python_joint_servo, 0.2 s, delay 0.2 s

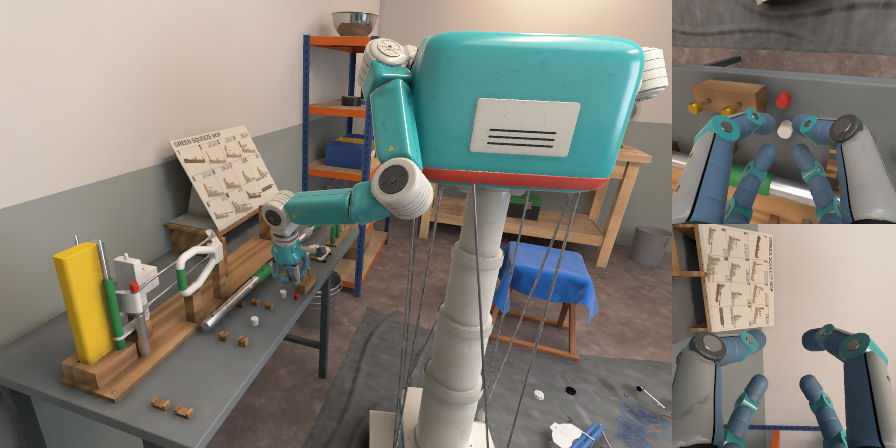R joints 73 33 -93 120 118 21 -3, 308 125 433, 3 100 -3, 71 0 70, 42, tips 0 -28 123, 28 0 123, 0 28 123, -28 0 123. L joints -54 -8 46 112 54 -72 -37, -54 469 79, 27 -6 -96, -82 -54 -20, 22, tips 0 18 123, 18 0 123, 0 -18 123, -18 0 123. Torso joints 623. Base. Camera -920 295 584, 93 7 -37, 9 -99 4
right.servo_j([1.283, 0.584, -1.620, 2.089, 2.065, 0.364, -0.050])
right.gripper.move(0.042)
right.move_thumb(0.000, -0.028, 0.123)
right.move_index(0.028, 0.000, 0.123)
right.move_middle(0.000, 0.028, 0.123)
right.move_ring(-0.028, 0.000, 0.123)
left.servo_j([-0.947, -0.136, 0.805, 1.946, 0.938, -1.263, -0.649])
left.gripper.move(0.022)
left.move_thumb(0.000, 0.018, 0.123)
left.move_index(0.018, 0.000, 0.123)
left.move_middle(0.000, -0.018, 0.123)
left.move_ring(-0.018, 0.000, 0.123)
torso.move(0.623)
base.move(0.000, 0.000, 0.000)

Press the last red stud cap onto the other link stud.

right.move_thumb(0.000, -0.027, 0.123)
right.move_index(0.027, 0.000, 0.123)
right.move_middle(0.000, 0.027, 0.123)
left.servo_j([-0.941, -0.134, 0.800, 1.947, 0.931, -1.266, -0.643])
